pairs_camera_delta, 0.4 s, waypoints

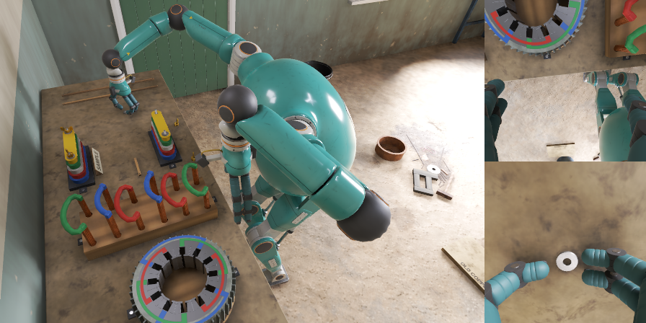R -493 -214 1395, -3 72 70, 89 34 -31, 32, tips 0 -25 130, 12 24 131, -12 24 131. L -16 67 753, -3 71 70, -25 -68 69, 126, tips 0 75 145, 12 -74 147, -12 -74 147. Base. Camera 846, 3 -71 -70

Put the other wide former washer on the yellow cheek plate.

R: position x=+0 y=+5 z=+5 rotation rx=+0.0 ry=+0.0 rz=+0.1 grip=-8 thumb thumb_x=+0 thumb_y=+5 thumb_z=+0 index index_x=+0 index_y=-4 index_z=+0 middle middle_x=+0 middle_y=-5 middle_z=+0
